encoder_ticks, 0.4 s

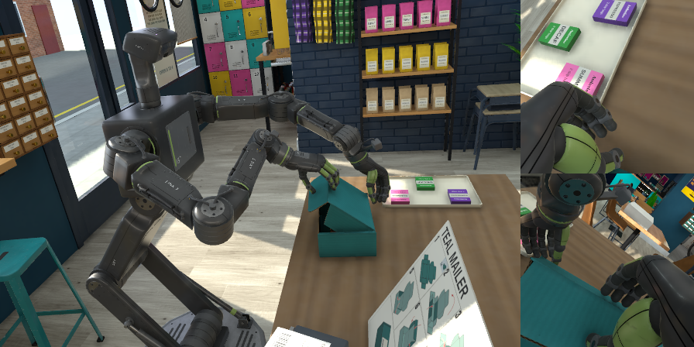R joints 67 24 -70 114 22 -87 71, 524 -10 987, 30 10 -95, 95 10 31, 48, tips 15 16 125, 21 78 125, 4 79 125, -12 79 122, -27 80 109. L joints 87 16 -103 56 69 -64 104, 677 112 883, 6 -37 -93, -65 -72 24, 20, tips 15 -29 124, 21 -65 125, 4 -65 125, -13 -66 122, -28 -68 110. Torso joints 409. Base. Camera 692 -1099 1523, -28 87 -40, 96 26 -12
2808,2325,1254,3349,2297,1055,2859,48,15,16,125,21,78,125,4,79,125,-12,79,122,-27,80,109,3040,2228,880,2687,2837,1322,3231,20,15,-29,124,21,-65,125,4,-65,125,-13,-66,122,-28,-68,110,409,0,0,2048

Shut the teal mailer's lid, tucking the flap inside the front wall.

2750,2348,1182,3369,2069,1120,2936,42,16,21,124,21,76,125,4,77,125,-12,75,122,-27,78,109,3040,2237,878,2715,2827,1318,3253,20,14,-29,124,21,-64,125,4,-65,124,-13,-65,122,-28,-67,110,411,0,0,2048
